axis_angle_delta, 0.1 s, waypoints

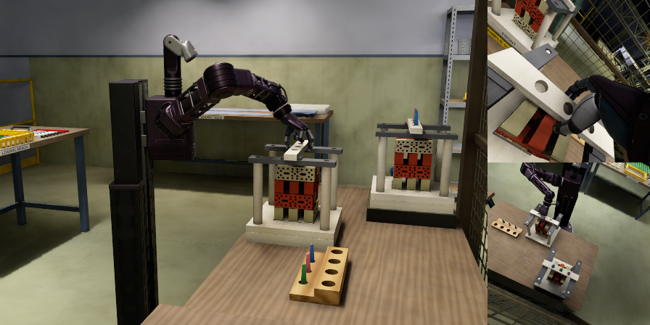R 486 -178 290, -1 -2 -100, 97 -26 -1, 54, tips 13 6 105, 21 72 106, 6 72 106, -9 34 50, -18 34 45. Base. Camera 328 -1791 586, -1 98 -21, 100 1 0

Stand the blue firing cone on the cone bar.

position: 0.0 0.0 0.2; gripper: 5.3; thumb: 0.0 0.0 0.0; index: 0.0 0.1 0.0; middle: 0.0 0.1 0.0; ring: 0.0 -0.1 0.4; little: 0.1 -0.1 0.4
base: 0.0 0.1 -0.1
